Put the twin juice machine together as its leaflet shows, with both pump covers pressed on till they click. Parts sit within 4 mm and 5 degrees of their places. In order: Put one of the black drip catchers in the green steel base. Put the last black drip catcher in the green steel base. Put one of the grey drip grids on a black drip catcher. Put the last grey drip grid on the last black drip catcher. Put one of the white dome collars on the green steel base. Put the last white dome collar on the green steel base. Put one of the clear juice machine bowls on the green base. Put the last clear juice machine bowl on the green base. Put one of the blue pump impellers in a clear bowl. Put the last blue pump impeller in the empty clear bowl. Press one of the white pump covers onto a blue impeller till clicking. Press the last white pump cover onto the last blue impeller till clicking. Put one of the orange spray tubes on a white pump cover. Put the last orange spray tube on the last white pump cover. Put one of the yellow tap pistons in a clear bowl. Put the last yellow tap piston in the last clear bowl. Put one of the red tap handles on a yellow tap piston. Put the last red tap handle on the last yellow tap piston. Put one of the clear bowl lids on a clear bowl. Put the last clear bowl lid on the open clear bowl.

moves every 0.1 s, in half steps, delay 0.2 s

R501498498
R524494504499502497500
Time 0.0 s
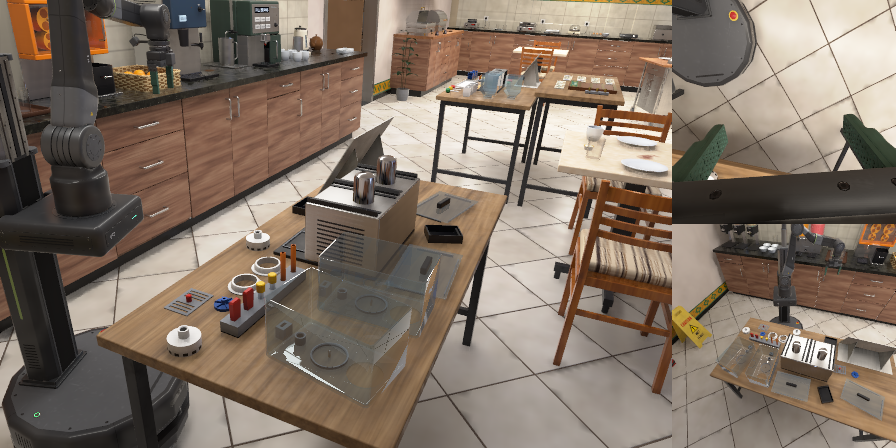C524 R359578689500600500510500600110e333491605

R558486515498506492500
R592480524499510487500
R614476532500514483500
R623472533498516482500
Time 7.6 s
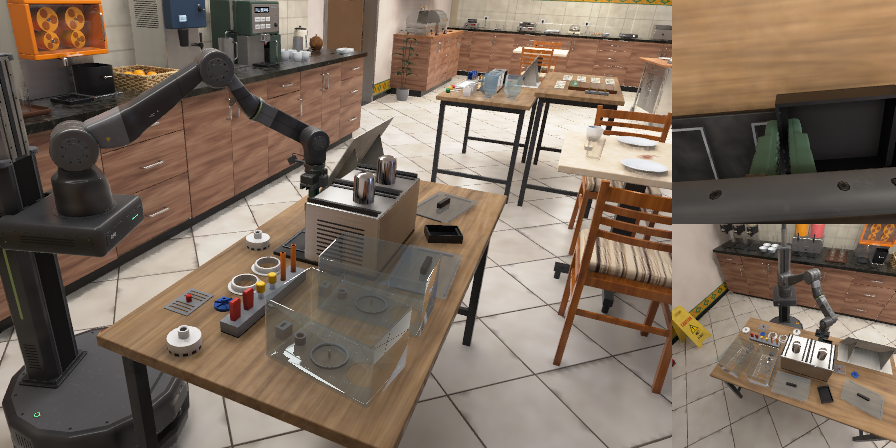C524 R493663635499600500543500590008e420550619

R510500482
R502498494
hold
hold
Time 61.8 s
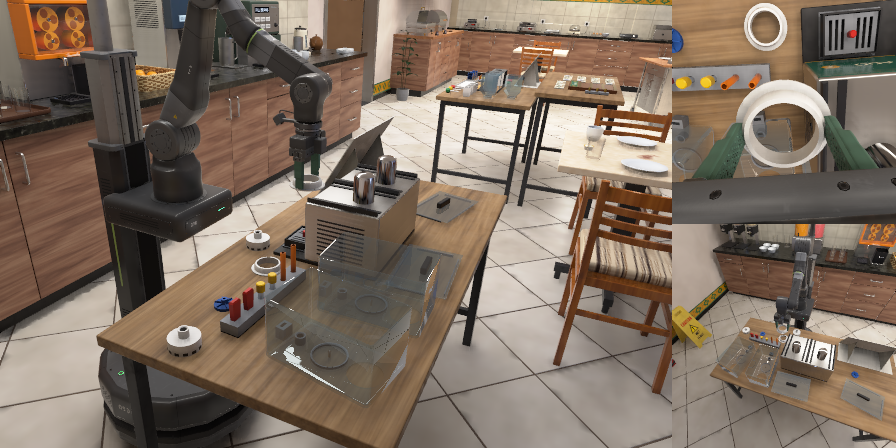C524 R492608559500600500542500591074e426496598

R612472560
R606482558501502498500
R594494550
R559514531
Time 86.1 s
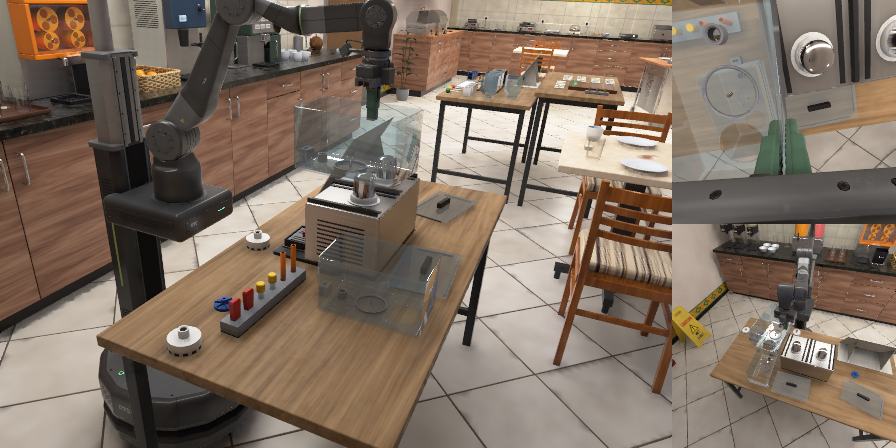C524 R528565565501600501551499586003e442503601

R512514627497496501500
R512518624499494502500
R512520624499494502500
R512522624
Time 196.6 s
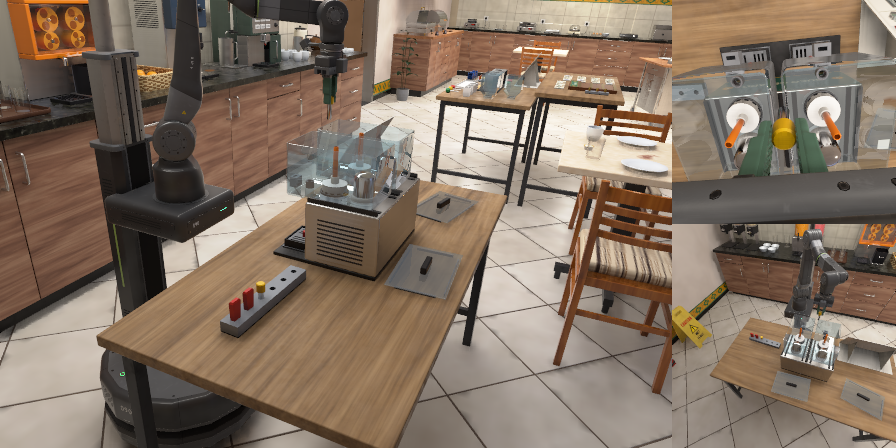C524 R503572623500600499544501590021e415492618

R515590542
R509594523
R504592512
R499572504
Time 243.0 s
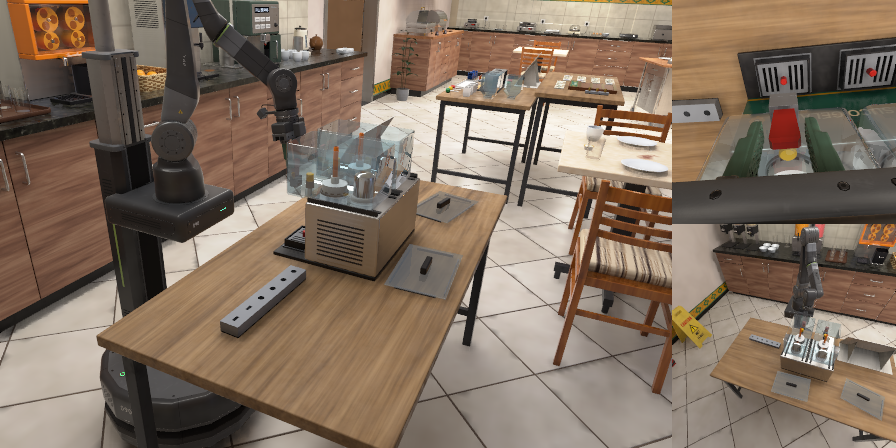C524 R477611602515598492543501590039e401489613

R491386484502508501500
R482390463501520503500
R469404440502532504505
R455432416504544505500
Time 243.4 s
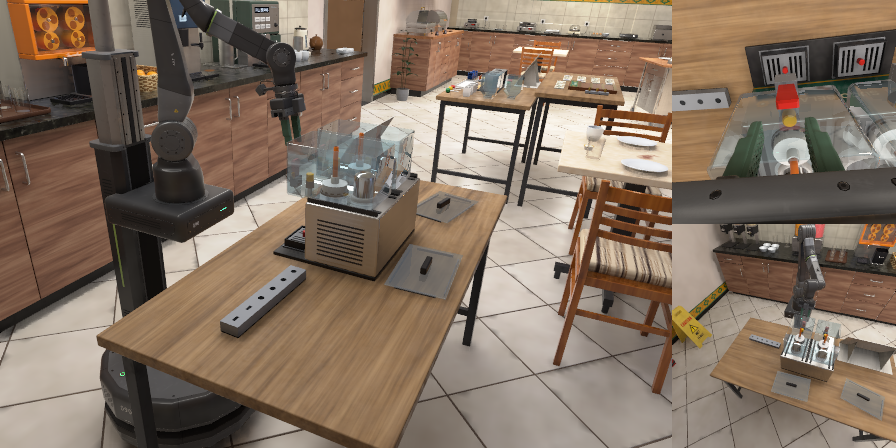C524 R476589599515599492547500588039e384488610

R445458400504554505500
R441478392504560505500
R440488389504562505500
R439494388505562506500
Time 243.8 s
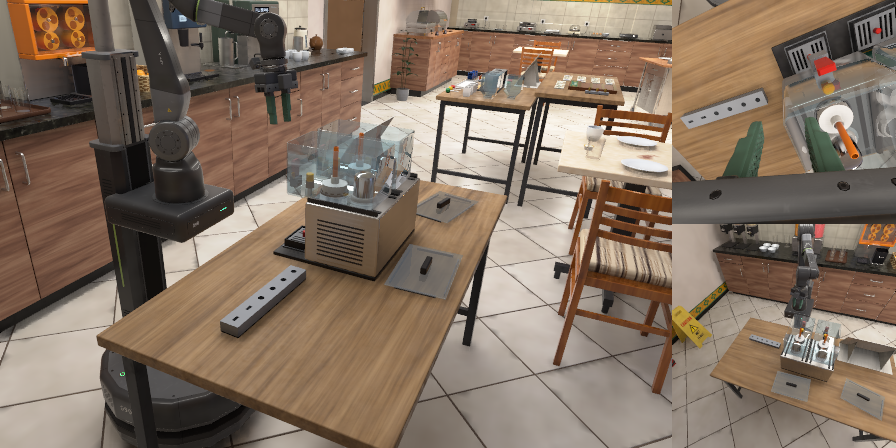C524 R466576581509599491574499567044e377489613

R439494388505562506500
R440494389505562503500
R440494389503562502500
R440494389506562502500
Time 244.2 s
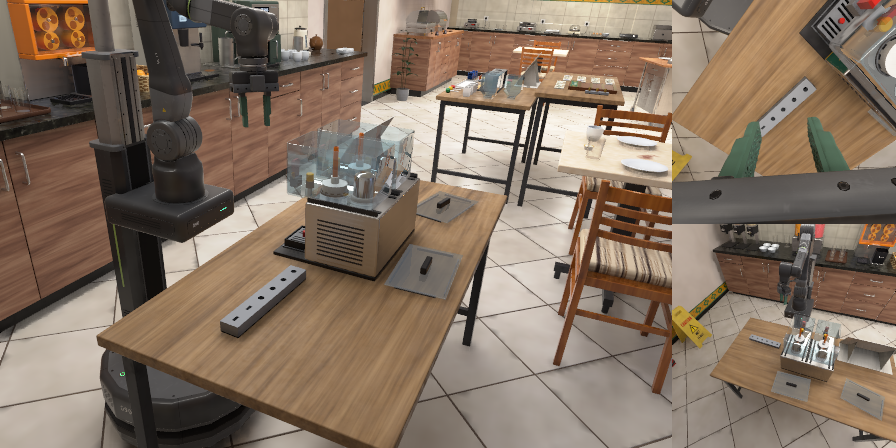C524 R455574560503600493594500533044e381489615

R442496390506560502500
R444500394504558501500
R447506403504554501500
R464522436503536499500
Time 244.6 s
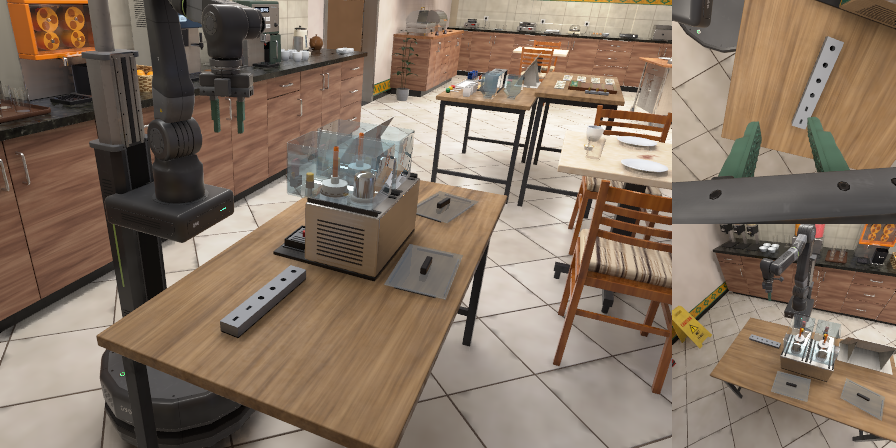C524 R441572534500600498599500483044e393488607

R483536469500518500500
R494528491
hold
hold
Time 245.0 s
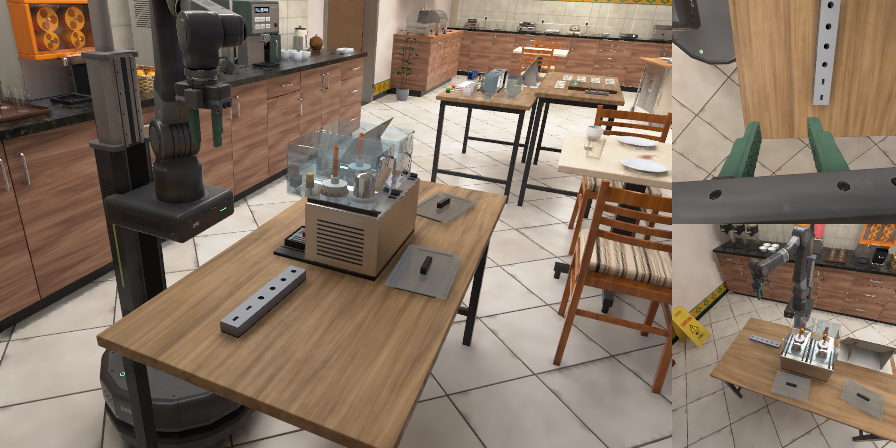C524 R435577522500600501592500461044e397489601

R500500500
hold
B499497502
B496492506
B493486510
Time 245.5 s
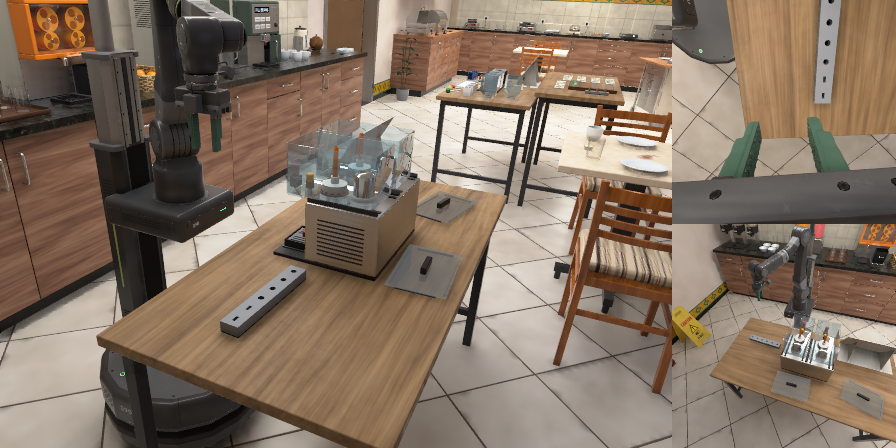C524 R435578522500600500592500461044e397489600

B490480514
B488474518
B486468521
B483463525
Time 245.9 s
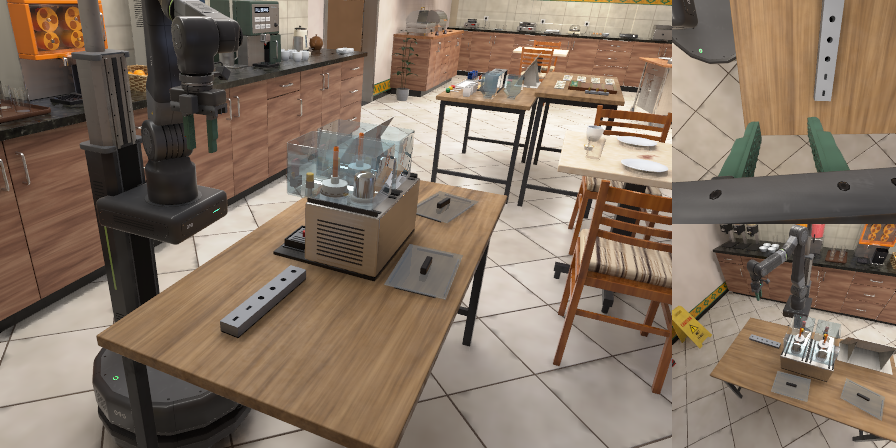C524 R432578518500600500594500465044e391489595

B481459529
B479455532
B477450534
B476446537
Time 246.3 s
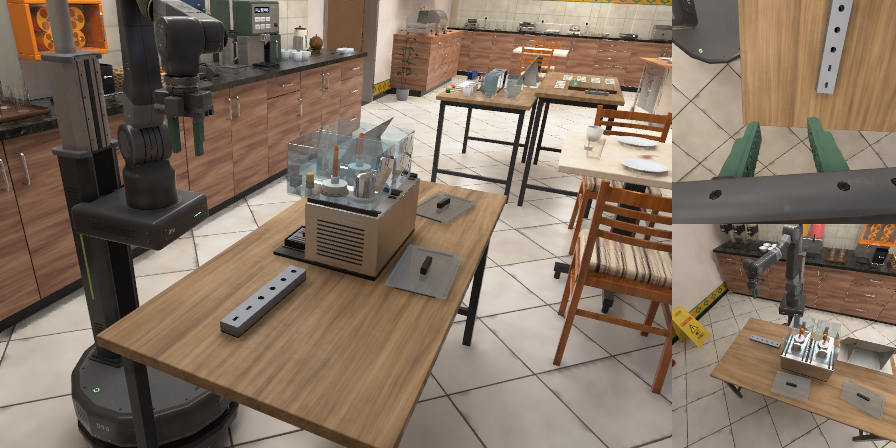C524 R425578511500600500596500473044e378489584

B475442539
B473439541
B472437543
B472436545
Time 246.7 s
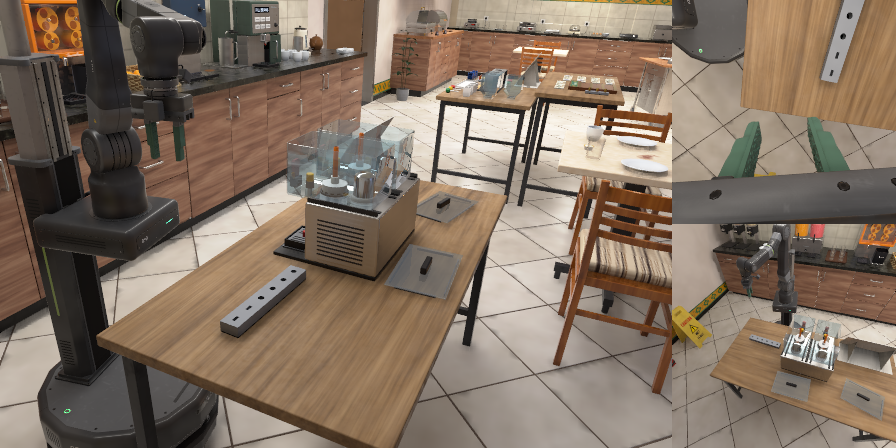C524 R417578499500600500599500485044e362489566

B471434546
B471433546
B471433546
B471433545
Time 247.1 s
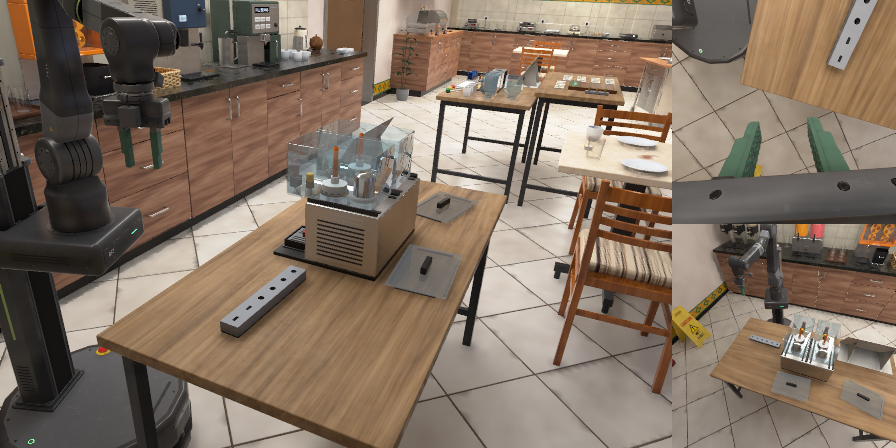C524 R411578486500600500600500497044e350489550

B471434545
B471435544
B472437543
B473440542
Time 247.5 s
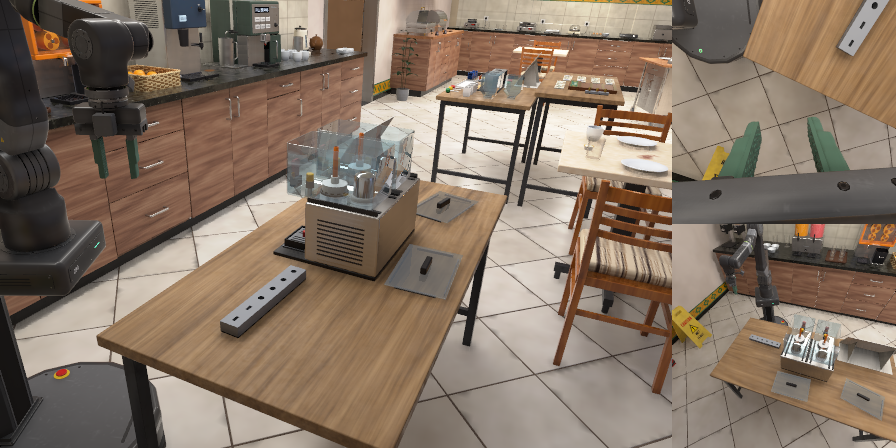C524 R405578469500600500599500512044e333489519

B475443540
B476446537
B477450534
B479454532
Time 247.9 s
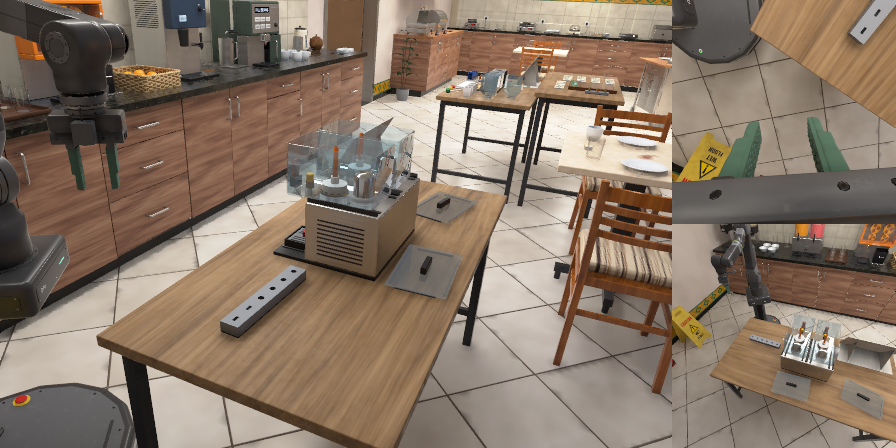C524 R402578455500600500597500524044e325489496

B481459529
B483463525
B486469521
B488474518
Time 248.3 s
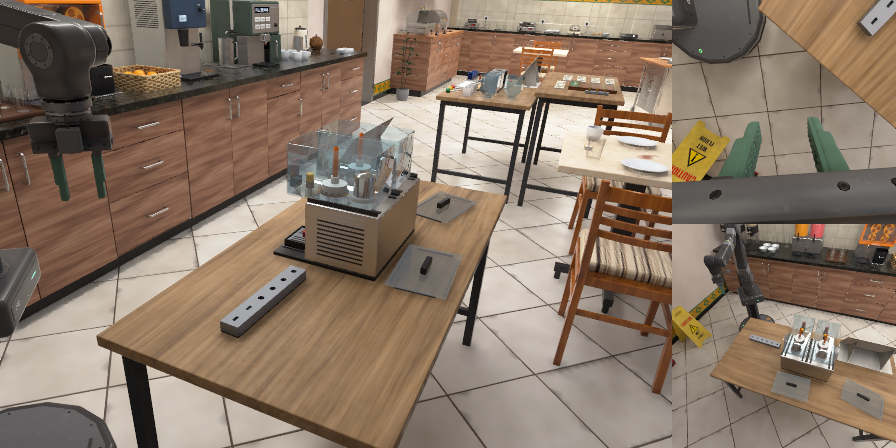C524 R401578444500600500595500532044e321489478

B491480514
B493486510
B496492506
hold
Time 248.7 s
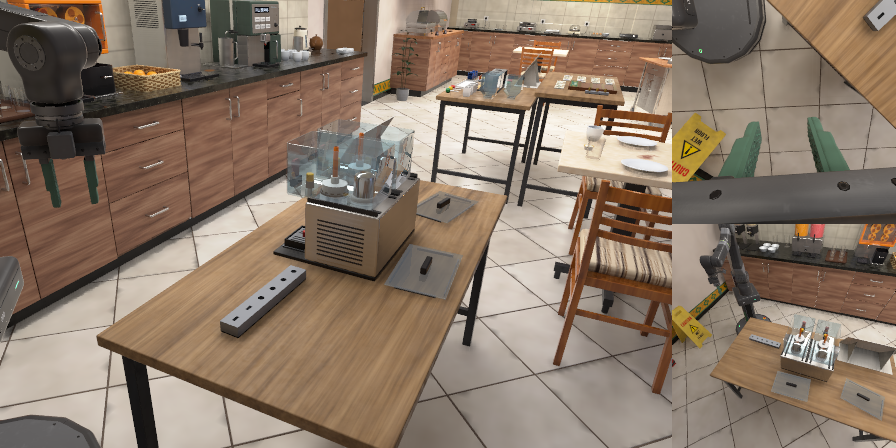C524 R401578439500600500593500537044e319489470

hold
hold
B500498501
B500495503
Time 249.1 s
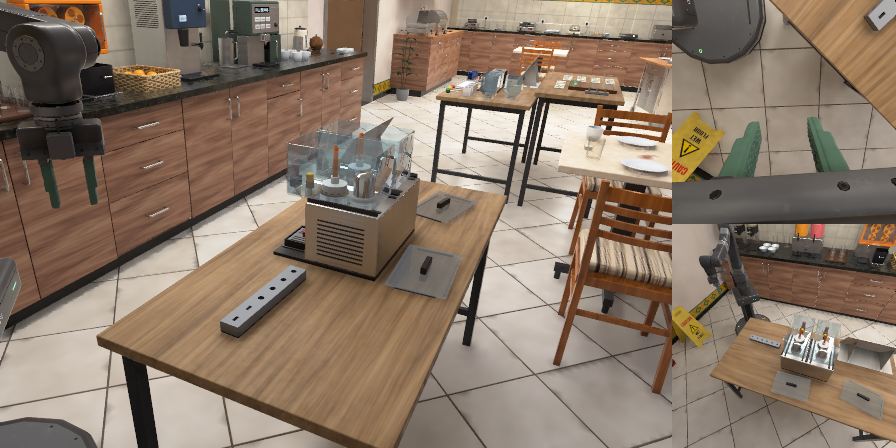C524 R401578439500600500593500537044e319489469

B501491505
B502487507
B503482510
B504478513
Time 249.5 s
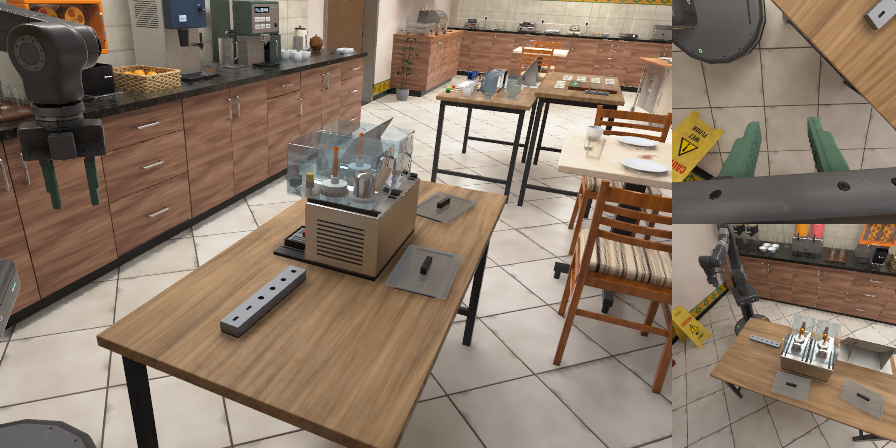C524 R403578437500600500592500538044e321489466

B504474515
B505470516
B505466519
B506462521
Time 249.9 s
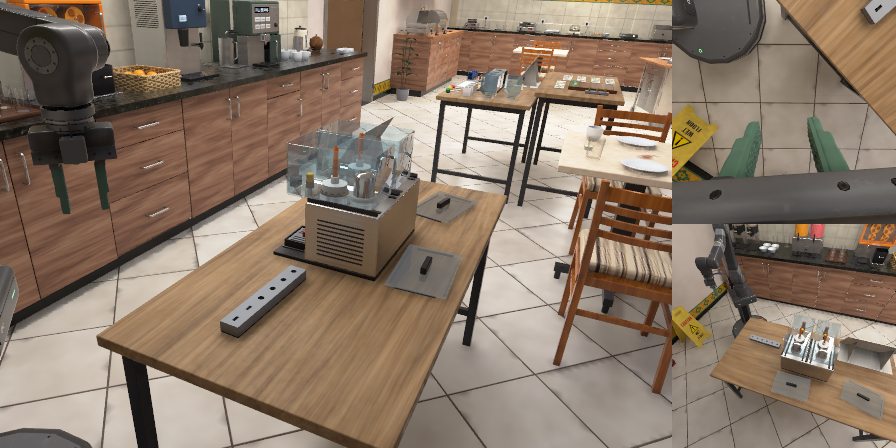C524 R410578432500600500591500542044e326489458

B507459523
B508455525
B508452528
B508448529
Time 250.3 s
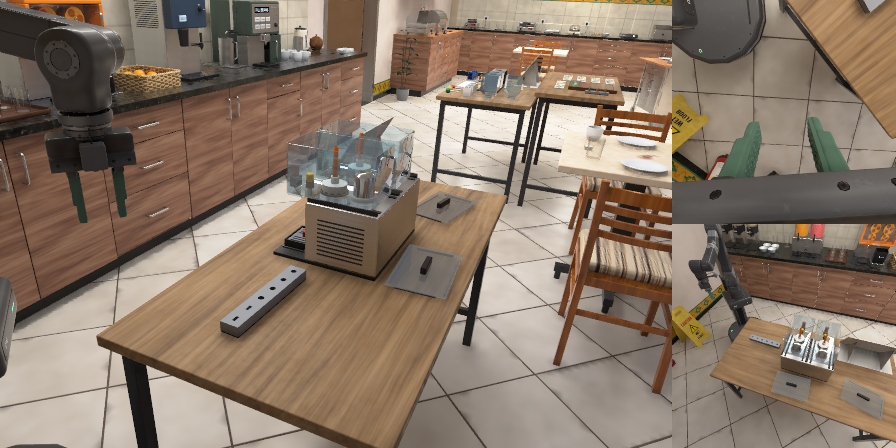C524 R421578425500600500588500548044e336489444

B509445531
B510443532
B511440534
B511438535
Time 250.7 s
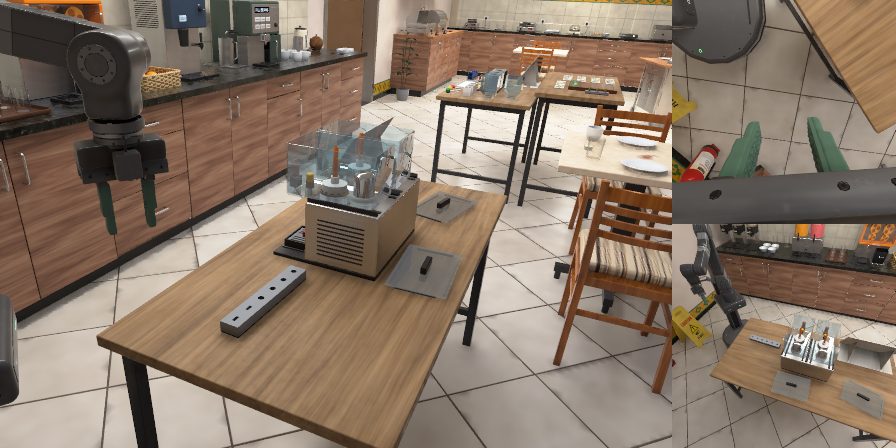C524 R436578416500600500583500556044e349489428

B511435537
B512433538
B513431539
B513430539
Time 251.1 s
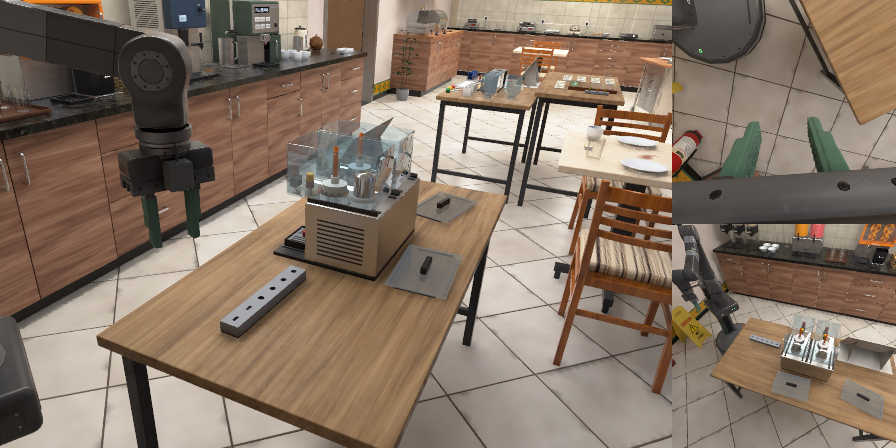C524 R455578408500600500576500565044e368489410

B513429540
B513428541
B513426542
B513426542
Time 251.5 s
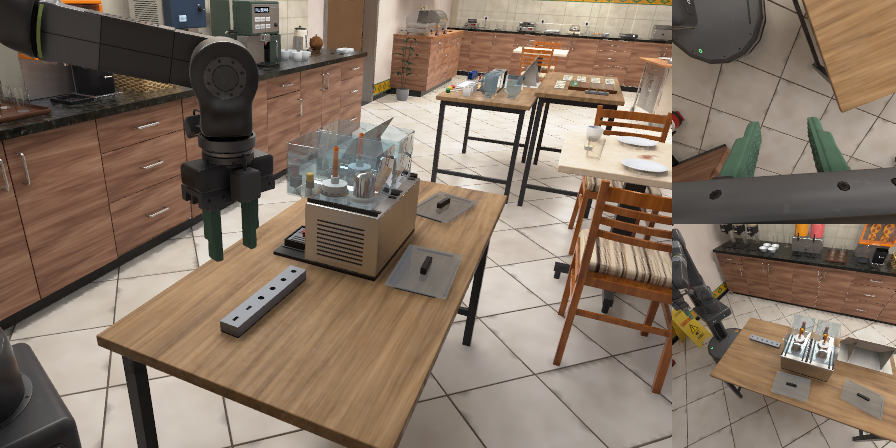C524 R474578402500600500569500573044e384489397

B514426542
B514425542
B514425542
B513426542
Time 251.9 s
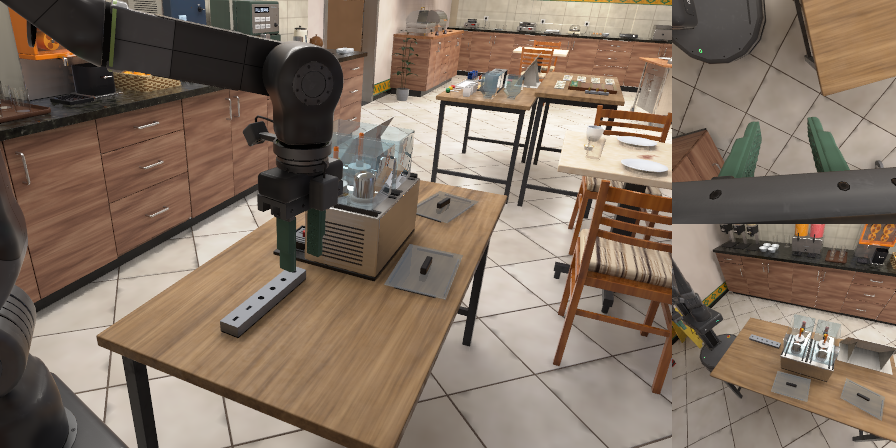C524 R501578397500600500558500582044e416489377

B513427541
B513427541
B513428541
B513430540
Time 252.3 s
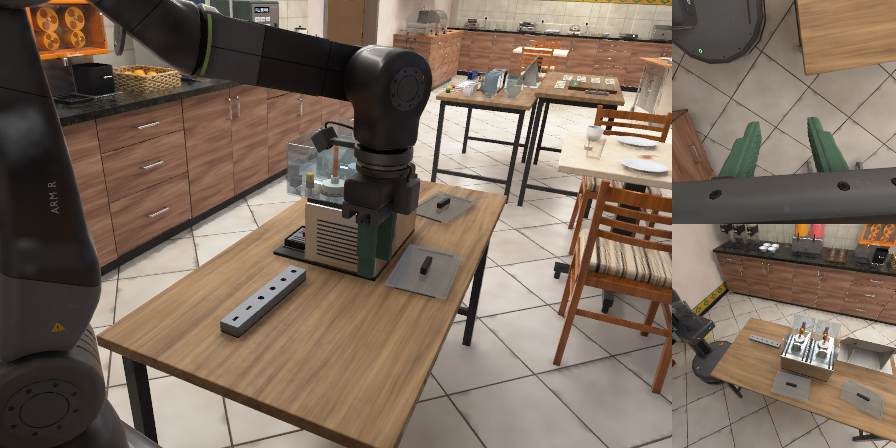C524 R525578396500600500547500588044e443489366

B512431539
B512433538
B512435536
B511437535
